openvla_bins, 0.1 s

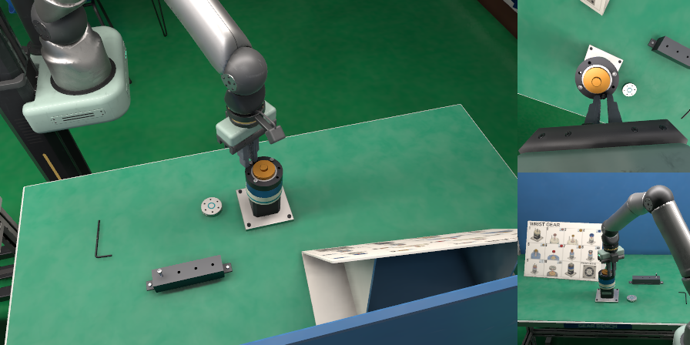R -21 -30 879, 1 61 79, -75 53 -40, 12. Camera 827, -2 -61 -79

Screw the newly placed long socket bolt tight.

127 129 128 127 103 96 50
